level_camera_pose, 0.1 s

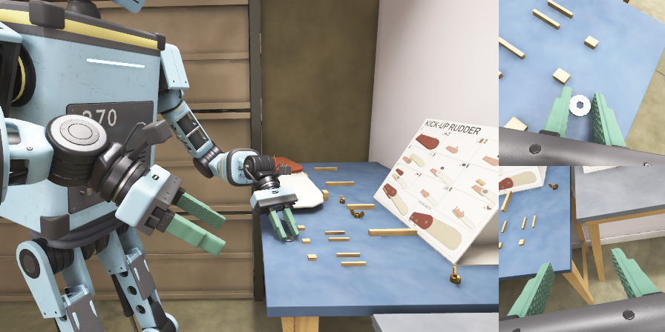R -52 184 393, 82 57 6, 8 -1 -100, 70. L 89 332 691, 32 64 -70, -91 1 -41, 25. Base. Camera 348, 0 23 97, 100 2 0
R487546348582557506508499400070 L522583423532564430409501459025 B500500500

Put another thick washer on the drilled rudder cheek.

L522583423532564430409501459000
